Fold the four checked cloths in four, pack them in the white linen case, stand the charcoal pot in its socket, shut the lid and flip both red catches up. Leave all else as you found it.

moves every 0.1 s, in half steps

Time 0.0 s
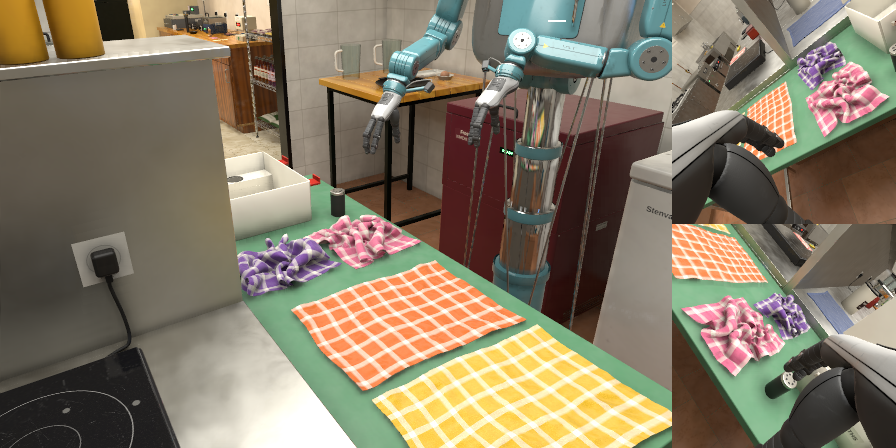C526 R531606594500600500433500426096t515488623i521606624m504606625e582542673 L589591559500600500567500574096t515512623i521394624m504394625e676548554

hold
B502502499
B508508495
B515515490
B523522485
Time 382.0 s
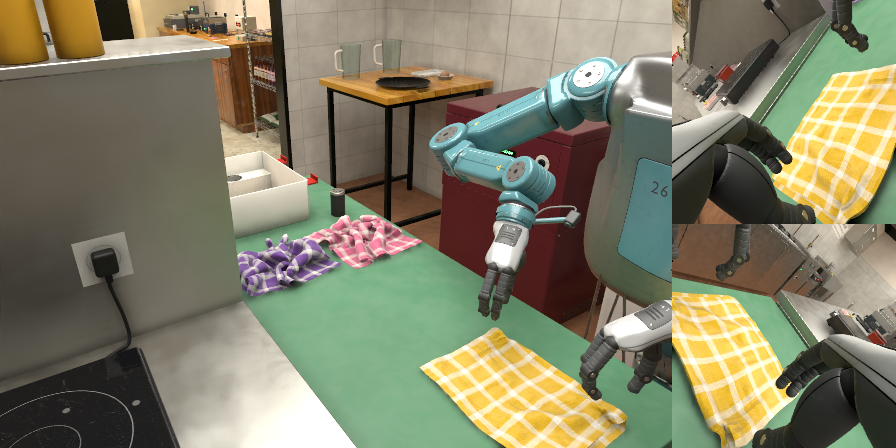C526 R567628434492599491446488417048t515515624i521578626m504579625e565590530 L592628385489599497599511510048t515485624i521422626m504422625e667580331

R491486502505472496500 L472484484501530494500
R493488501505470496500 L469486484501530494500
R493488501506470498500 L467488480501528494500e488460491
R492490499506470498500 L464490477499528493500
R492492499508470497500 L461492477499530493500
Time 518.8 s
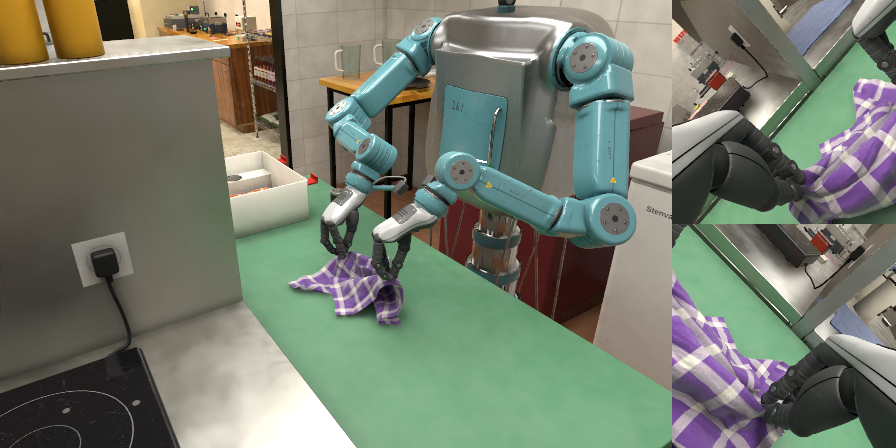C526 R500633496498600499417497444000t515539625i527548625m505549625e506586583 L522625457492600497593509536000t514461625i525453625m505449625e617604462

R497454505e484478502 L503478498500496500500
R498454504498498501500 L503474498500496500500
R498456504 L503472498500496500500
R498456504500498503500 L503468498500496500500
R498456504500498503500 L502464496
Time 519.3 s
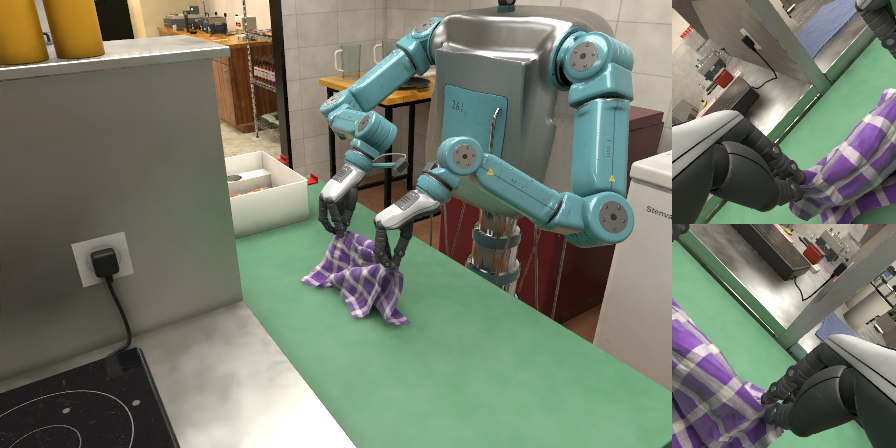C526 R499621497496600497418495443000t515539625i527548625m505549625e502581584 L523617456492600496592509539000t514461625i525453625m505449625e615603460

R498454504498498501500 L502462499500496500500
R498454504498498501500 L502462499
R499454506500498503500 L502462499
R498454504500498503500e486476498 L503462500499498498500
R500456503498498501500e486474498 L501460502500496500500
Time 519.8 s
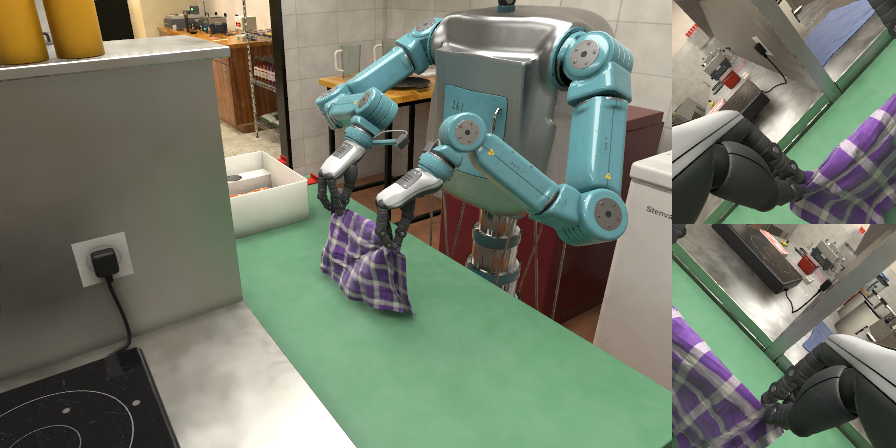C526 R499609498494600496419493441000t515539625i527548625m505549625e499576584 L524607456492600496591509541000t514461625i525453625m505449625e610601458

R498456504498498501500 L501460502
R500454503 L501458502500498500500
R500456503500498500500 L501460502
R500474503 L502476499
R498490501 L502492499
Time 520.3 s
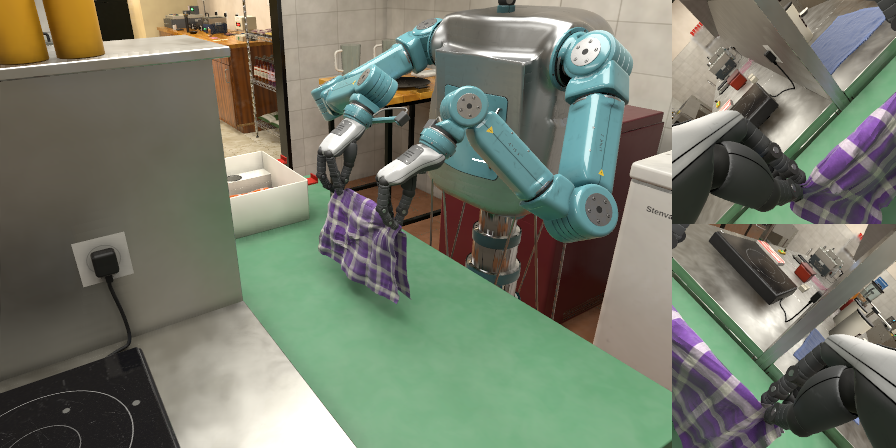C526 R498598499494600495420492440000t515539625i527548625m505549625e497571583 L524598456492600496590509543000t514461625i525453625m505449625e605598456

hold
hold
hold
hold
hold
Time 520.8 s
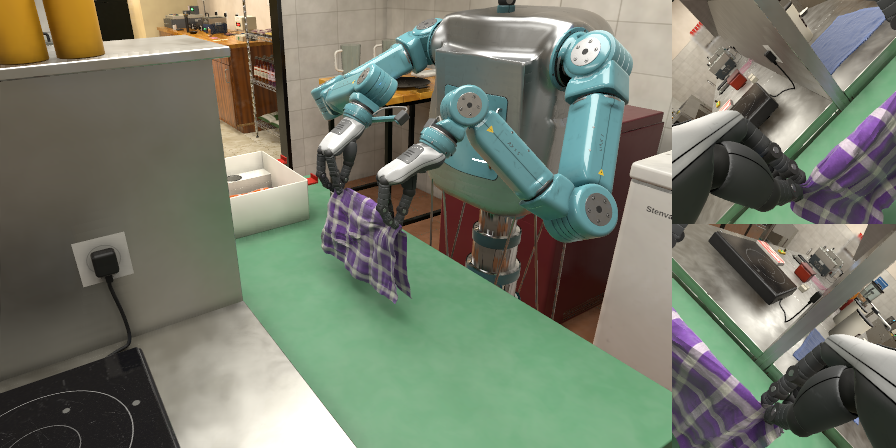C526 R498598499494600495420492440000t515539625i527548625m505549625e497571583 L524598456492600496590509543000t514461625i525453625m505449625e605598456

hold
hold
hold
hold
hold
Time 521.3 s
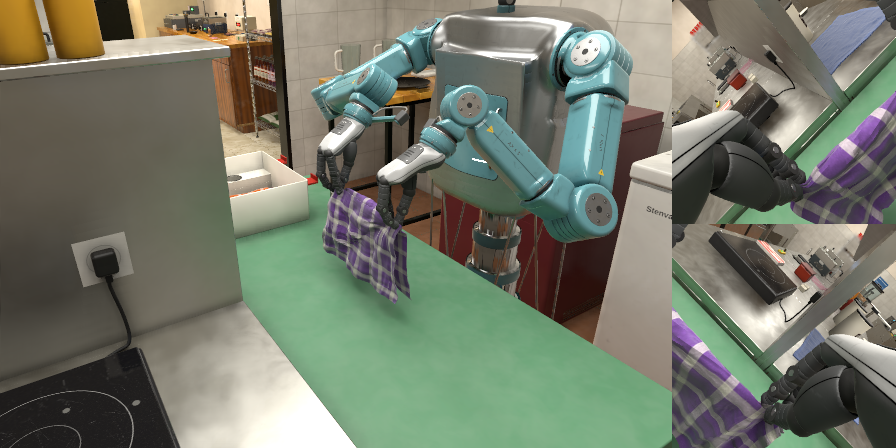C526 R498598499494600495420492440000t515539625i527548625m505549625e497571583 L524598456492600496590509543000t514461625i525453625m505449625e605598456

hold
hold
hold
hold
hold
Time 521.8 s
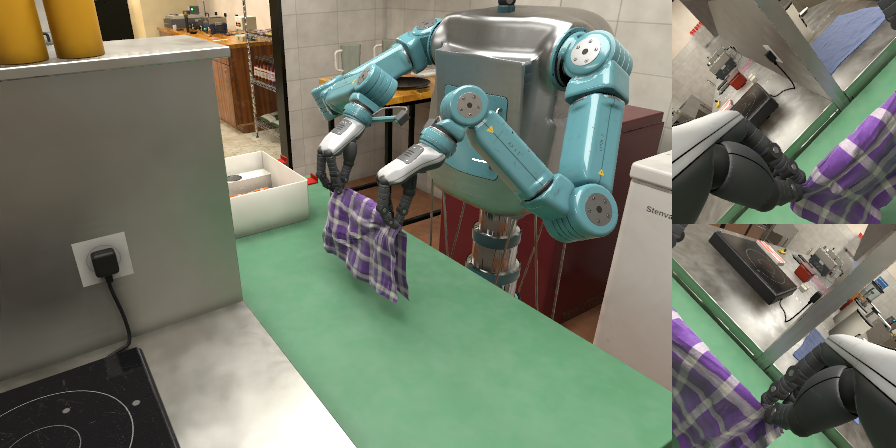C526 R498598499494600495420492440000t515539625i527548625m505549625e497571583 L524598456492600496590509543000t514461625i525453625m505449625e605598456

hold
hold
hold
hold
hold
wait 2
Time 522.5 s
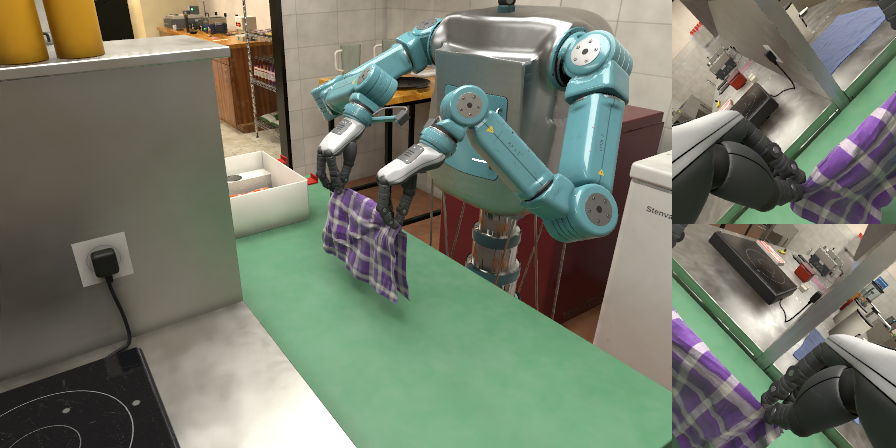C526 R498598499494600495420492440000t515539625i527548625m505549625e497571583 L524598456492600496590509543000t514461625i525453625m505449625e605598456

R484498492497500505500 L483498491498498504500
R466496483495500509500 L465496484496498508500
R457494481493500511500 L456496483495500509500
R458496479493500511500 L458498482495500509500
R458496479493502511500 L458498482495498509500
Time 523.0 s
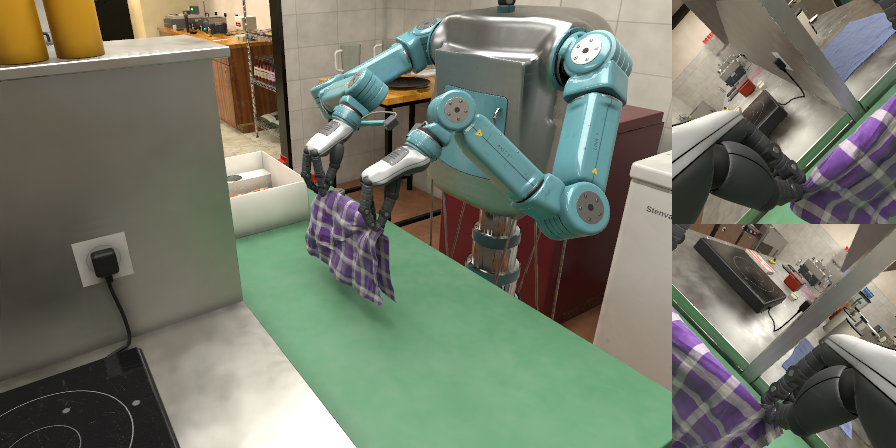C526 R489598494486599490421483441000t515539625i527548625m505549625e497570583 L515597452486599492589516543000t514461625i525453625m505449625e601597457

R458498479493502511500 L457500481496498511500
R455498479493500508500 L455502479496500511500
R451500477493500508500e498490497 L451502477496500508500
R450502476493500508500 L450502476496500508500
R451504477495500507500 L451506477496500508500
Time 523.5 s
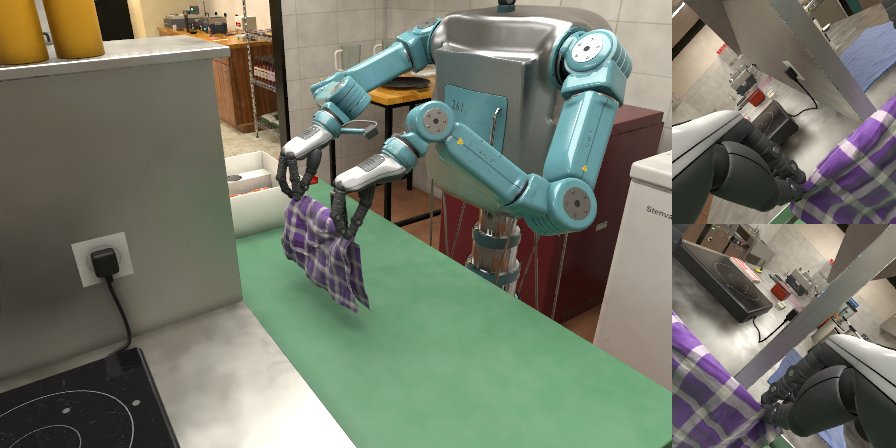C526 R477598488479597485422475443000t515539625i527548625m505549625e496569582 L502598446478597489587524543000t514461625i525453625m505449625e596595458

R461508483495500507500 L462506481496500508500
R475510491495500507500 L475510491496500508500
R498520504497500505500 L497520502
R514528514498500504500 L516530513498500504500
R528532519497500502500 L528532519498500504500
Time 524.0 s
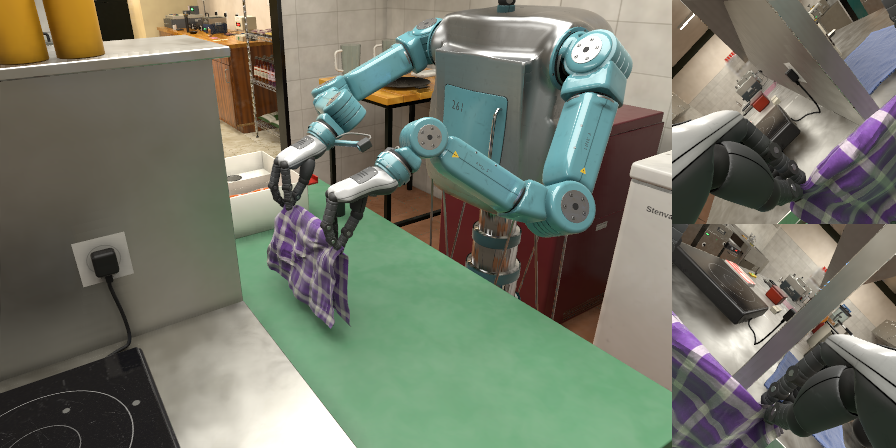C526 R474602488475595482423469444000t515539625i527548625m505549625e497571583 L500602446473595487585530543000t514461625i525453625m505449625e597597460

R532530521 L533528522
R536522523 L537522521e540518502
R537518524 L539518523e538514500
R541516523 L539516523
R539514523e501510514 L540514525
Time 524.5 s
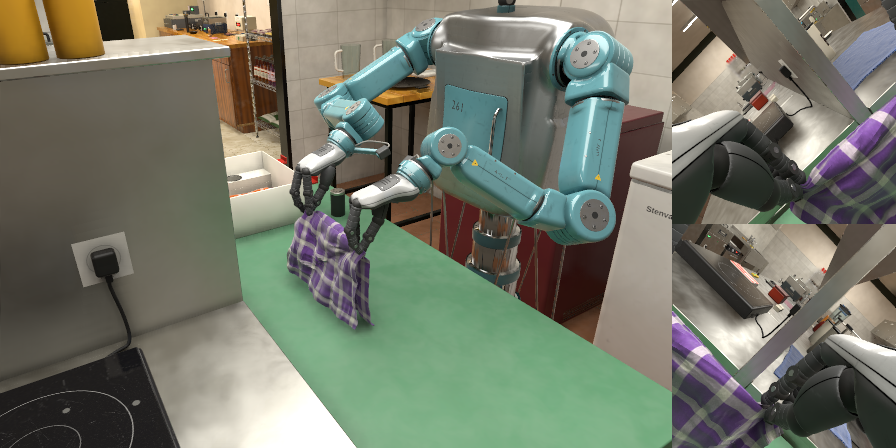C526 R484608494475595481423469444000t515539625i527548625m505549625e498577588 L509608452472595486585531542000t514461625i525453625m505449625e607602461

R539516523e501510514 L539516523
R537518521 L537518521
R535522521 L535522521
R532526521502500499500 L533524520500500497500
R532528521 L533526520
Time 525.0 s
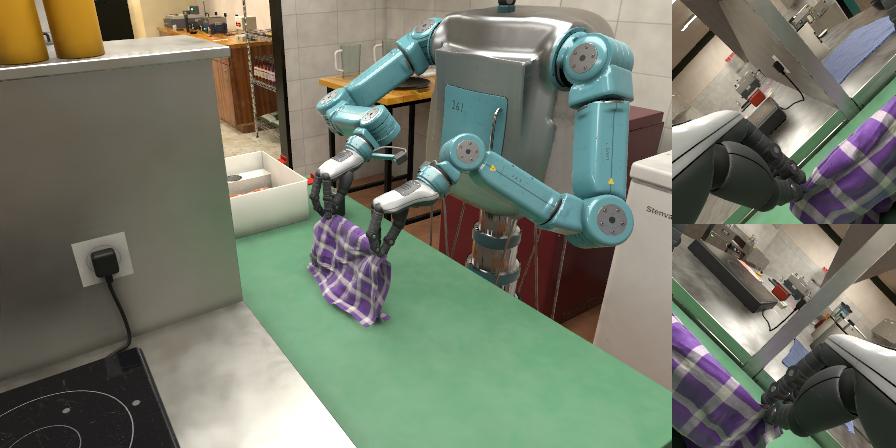C526 R494613500475595482423469444000t515539625i527548625m505549625e500581591 L519613458473595486585530542000t514461625i525453625m505449625e617606464

R532528518503500498500 L532528518500500497500
R532530518 L530530519
R532532518 L529532518502500499500
R528532519502500499500e507514512 L529534518503500498500
R529532518e507512509 L529532518
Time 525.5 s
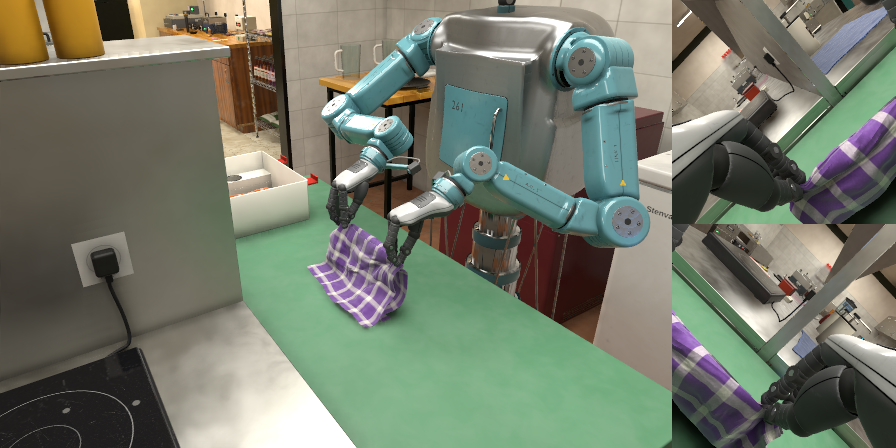C526 R502622505476596483423471443000t515539625i527548625m505549625e503586594 L527621463475596488586528543000t514461625i525453625m505449625e627608467

R529532518502500499500 L532532518500500497500
R530534519 L532532518
R529532518500498497500 L529530518500502497500
R529532518 L529530518
R529532518502498499500 L529532518502502499500
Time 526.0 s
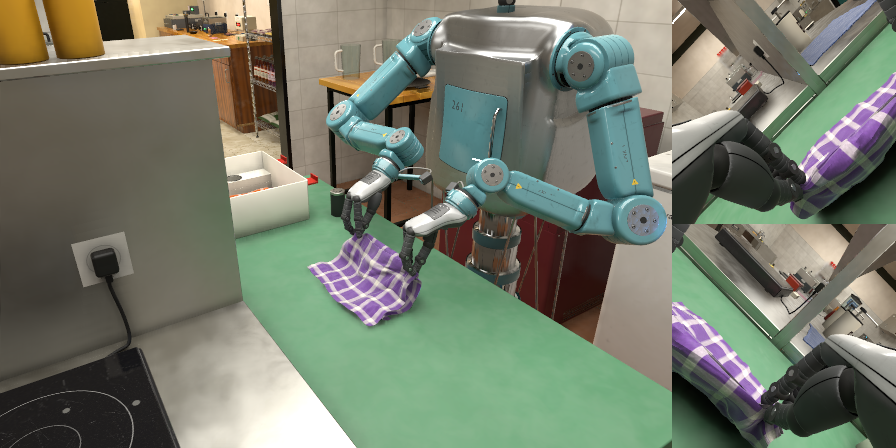C526 R510630509478596483423473443000t515539625i527548625m505549625e506591597 L535630468476596488587526542000t514461625i525453625m505449625e637609471

R529532518502498499500 L529534518502502499500
R529532518502498499500 L529532518
R528532519502498499500e509512508 L528532516500502497500
R529534518502498499500 L528532516
R528534516502498499500 L528534516502502499500
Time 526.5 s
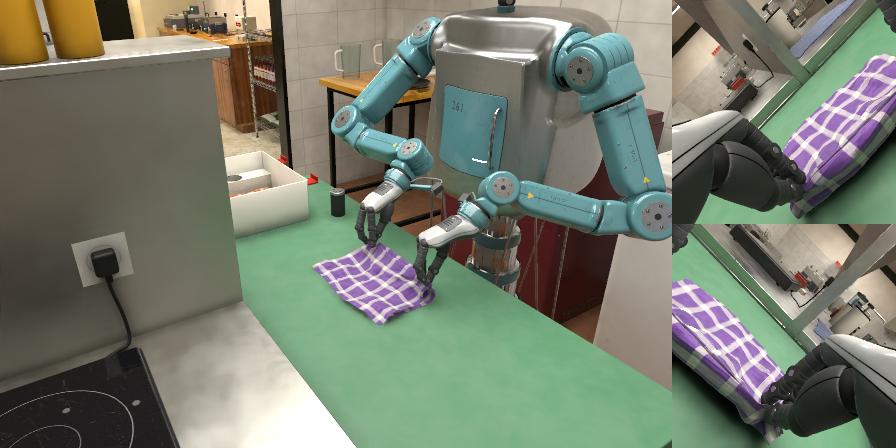C526 R517639514479597485424474441000t515539625i527548625m505549625e509595600 L543638472478597489588525541000t514461625i525453625m505449625e646608475

R528534516 L529534518502502499500
R525532516500498497500 L528532516e529490508
R516520510 L517520509e517494502
R505508503502500499500 Le506498501
hold
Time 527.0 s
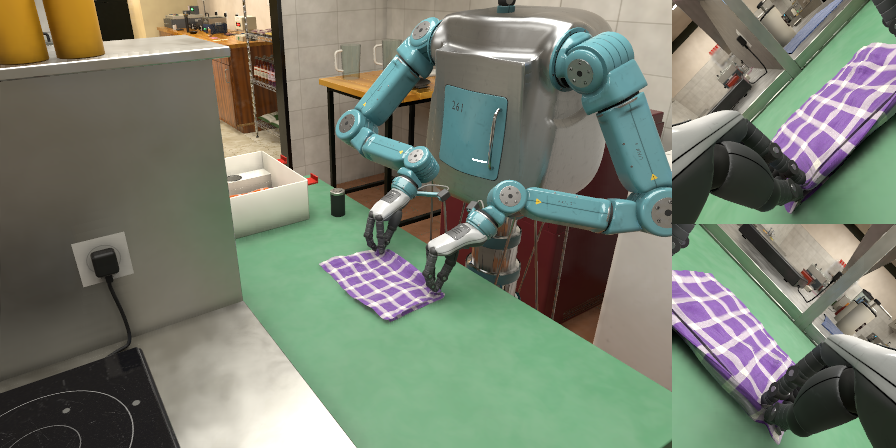C526 R522644517481597485424476440000t515539625i527548625m505549625e512598602 L547644475478597490588524540000t514461625i525453625m505449625e652607477

hold
hold
R501500502502500499500t502519492i493490495m500496497 L501504502500502497500t503481492i495508496m500505497
R504500502502500496500t501502497i494504500m499509500 L501506502502502496500t502498498i496494501m499492500
R504500502t500483500i497520501m499521501 L501504502t501517500i499478502m500482501
Rt501475501i500529501m500526501 Lt503524500i501473501m500478501
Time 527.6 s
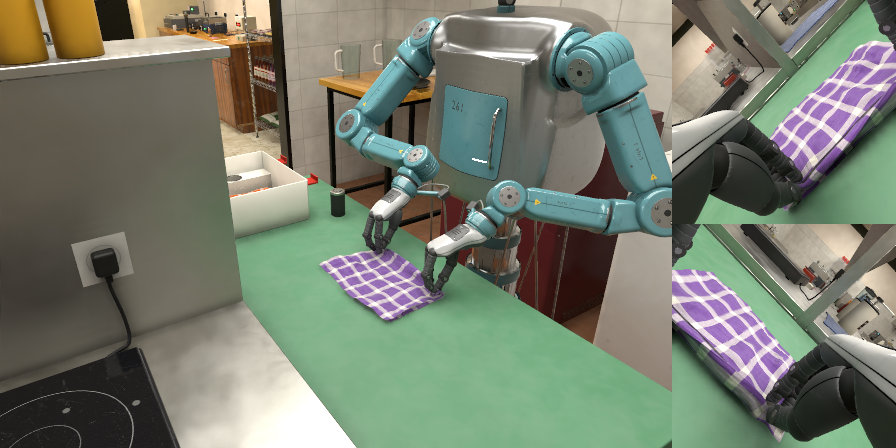C526 R522644517482597486423477440005t515537623i522555626m504558625e512598602 L547644475480597491589522540005t514463624i522445626m504442625e651607476

Rt500477501i499524500m500517500 Lt501523500i499475499m500485500
Rt500488500m500511499 Lt500512499i498487498m500488499
Ri499503499 Lt500504499i499495499
Rt500499500m500503500 Li500499500
hold
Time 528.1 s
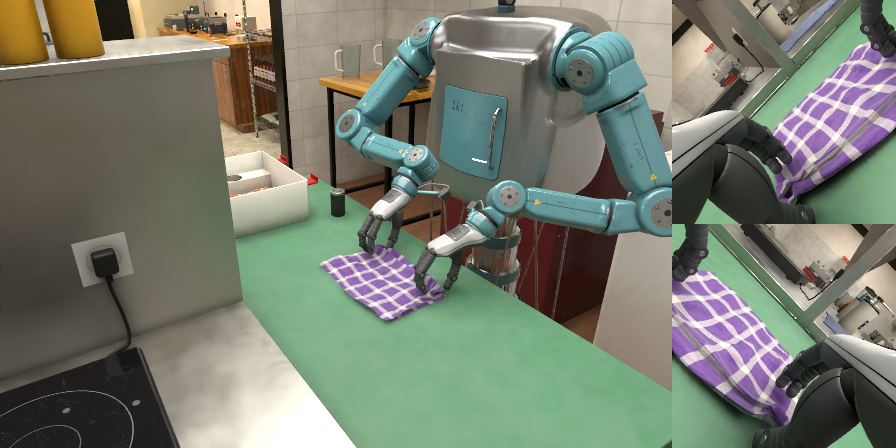C526 R522644517482597486423477440049t515515625i521579626m504579625e512598602 L548644475480597491589522540048t515485624i521422625m504421625e651607476

hold
hold
R497468500503494498500 L498468497502506496500
R494436499506486495500e467468500 L495436494502514493500
R493434498506480495500e460458504 L493432491501520492500
R493448501506478495500 L491446489501522492500
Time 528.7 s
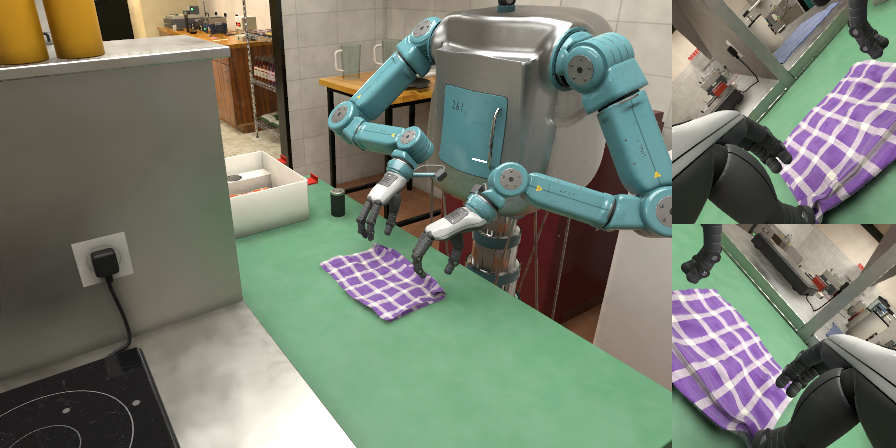C526 R522633517487598488430482431049t515515625i521579626m504579625e507593602 L547633474484598494594518530049t515485624i521422625m504421625e648604468

R493456501506474495500 L489456486501526492500
R493460501506472495500 L486460486499528493500
R491462502506472498500 L482464484499528493500
R491464502506472498500 L481464482501528494500
R490466503505472496500 L480466480501530494500
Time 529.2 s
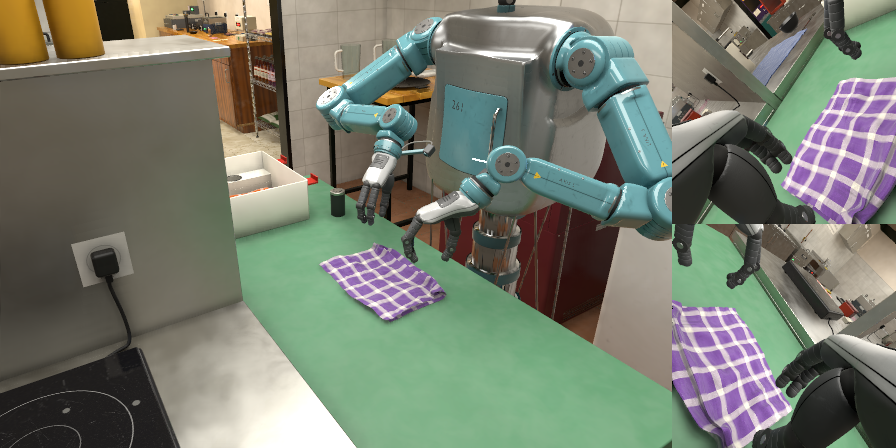C526 R520623517492599491449488415049t515515625i521579626m504579625e499583606 L543623470489599497599511505049t515485624i521422625m504421625e641595453

R490470503506472495500 L477470480499528493500
R490472503508470497500 L473472478499528493500
R490474503506470498500 L470474475501528494500
R488478504506472498500 L468476472501528494500
R488480504506472498500e480458513 L465480472499528493500
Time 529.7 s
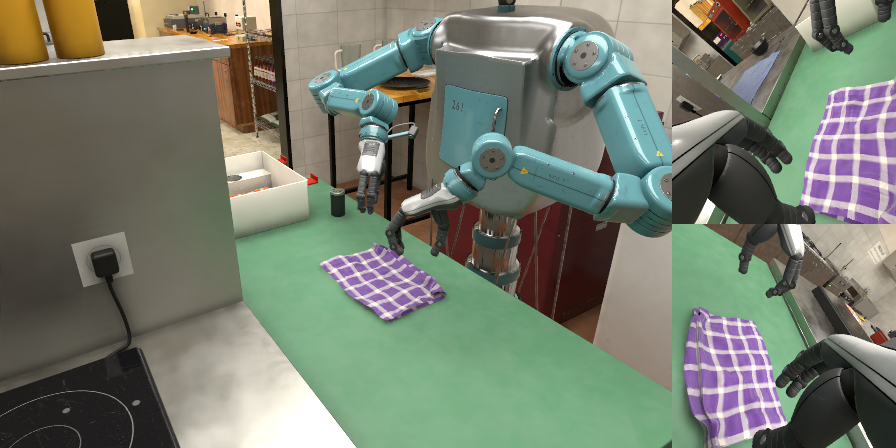C526 R517616519496600495473494404049t515515625i521579626m504579625e493573610 L535616464494600499598505480049t515485624i521422625m504421625e631587444

R487484506506472498500 L462484471499528493500
R488488507506472495500 L461488470501528494500
R486492508506472495500 L458490467501530494500
R488494507506474498500 L460494468501528494500
R491496505504484499500 L474498480499516496500
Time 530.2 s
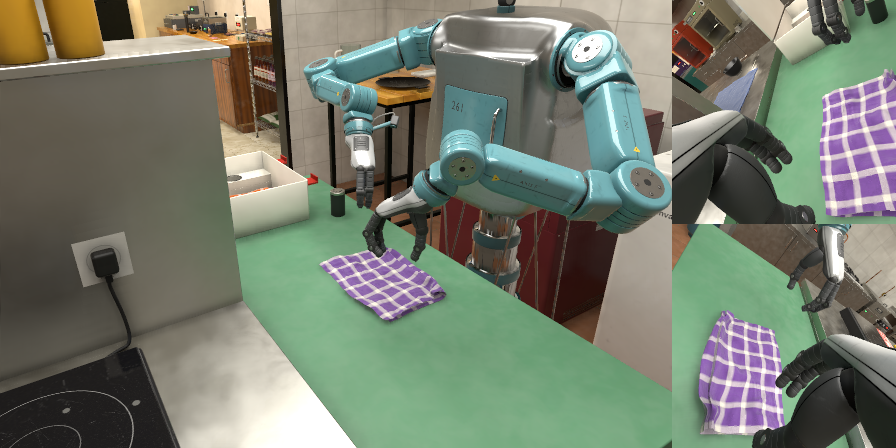C526 R514614521499600500497500400049t515515625i521579626m504579625e490564613 L525614456500600500590500456049t515485624i521422625m504421625e615584441

R496498501502494499500 L491500492499506498500
hold
hold
hold
R500506500e504516502 L500506500
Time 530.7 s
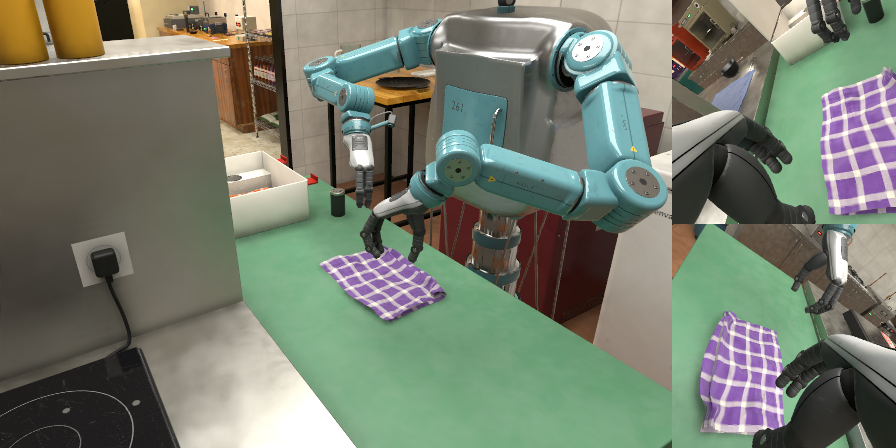C526 R514613521500600500499500400049t515515625i521579626m504579625e490563614 L525614455500600500589500455049t515485624i521422625m504421625e614583441

R502520499e510554503 L500520500e499520498
R500538500e511586501 L500538500e498538497
R500548500e513598500 L498548501e498548494
R500544500e512594499 L499544498e499546493
R500534500e510580497 L500532500e499538493
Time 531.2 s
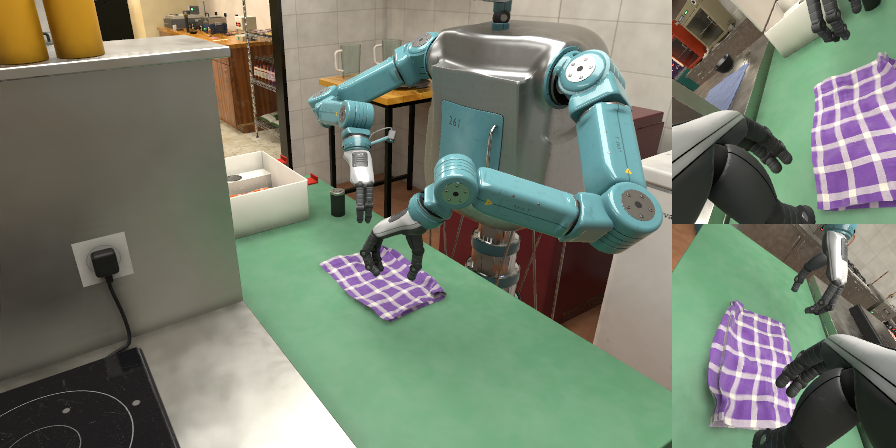C526 R514624521500600500498500400049t515515625i521579626m504579625e493583614 L525624455500600500589499455049t515485624i521422625m504421625e614592440

R500516500e513558497 Le501520494
Re512528499
hold
hold
R500502500
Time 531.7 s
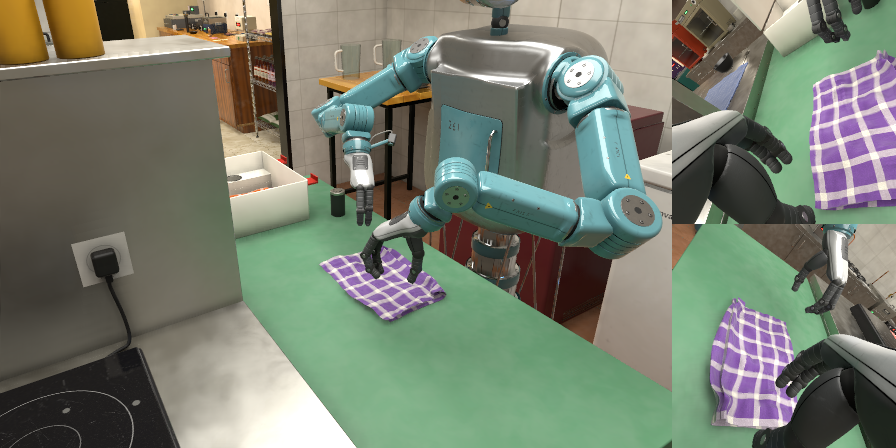C526 R514625521500600500499500400049t515515625i521579626m504579625e495591613 L525625455500600500589500455049t515485624i521422625m504421625e613595440

hold
R506502495500496500500 L497502510500504500500
R517508479500486500500 L489508531500512500500
R528514465500478500500 L482514548500520500500
R532516460500476500500 L478516553500522500500
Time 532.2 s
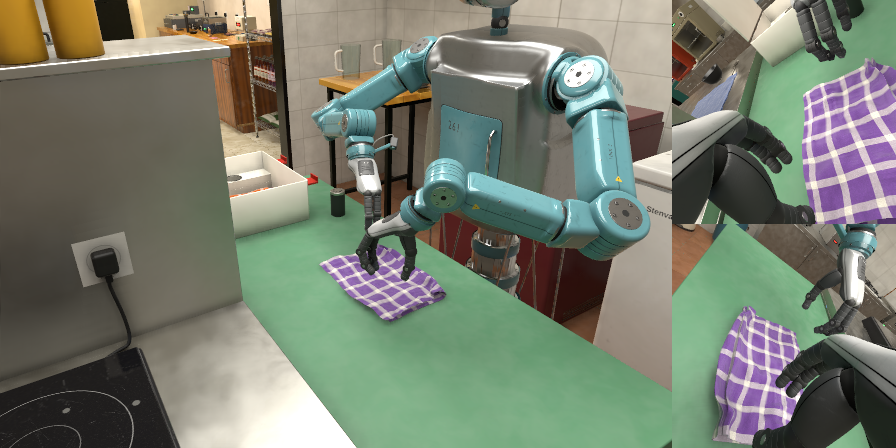C526 R518627516500600500510500400049t515515625i521579626m504579625e495592609 L522627462500600499584500446049t515485624i521422625m504421625e610596441

R532516460500476500500 L478516550500522500500
R530518461500476500500 L480520549501524502500
R530520461498476501500 L480522546503524500500
R529522459497476500500 L481522543500524500500
R528522458499476498500 L481522540500524500500
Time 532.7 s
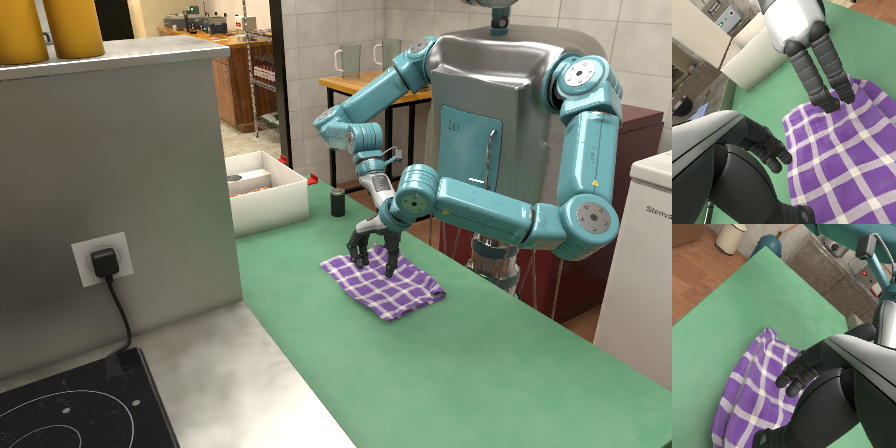C526 R526632505500600500531500405049t515515625i521579626m504579625e497594597 L517632475500600500570500429049t515485624i521422625m504421625e601599446

R529524456500476500500 L481524540500522500500
R529524456500476500500 L483528536500522500500
R526526459500476500500 L485530532500524500500
R521534468500480500500 L489534524500520500500
R510544484 L494542512500512500500
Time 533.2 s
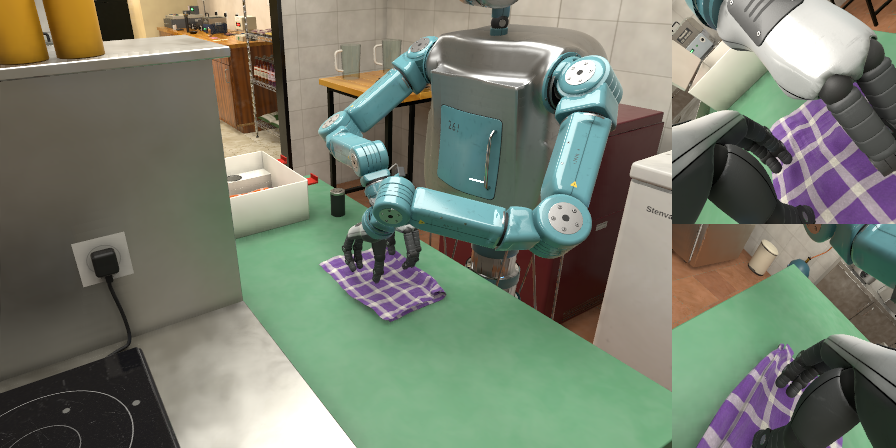C526 R532640495500600500550500413049t515515625i521579626m504579625e501595584 L513640483500600500555500417049t515485624i521422625m504421625e593601451

R502544496500496500500 L498538504
R498526501 L500522500
hold
R500500500
hold
L500500500
R500502500 L500502500
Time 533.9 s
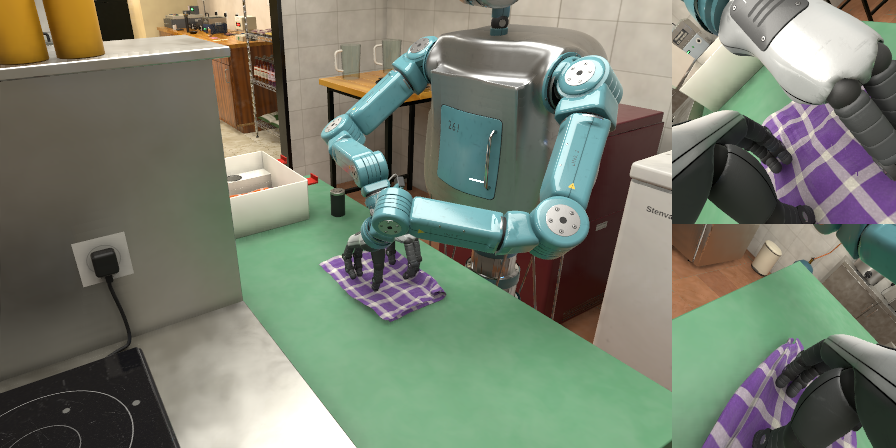C526 R532644495500600500551500414049t515515625i521579626m504579625e502597584 L513644483500600500555500416049t515485624i521422625m504421625e593602453

R500504500 L500504500
R500506500 L500506500
R500506500 L500506500
R500506500 L500506500
R500506500 L500506500
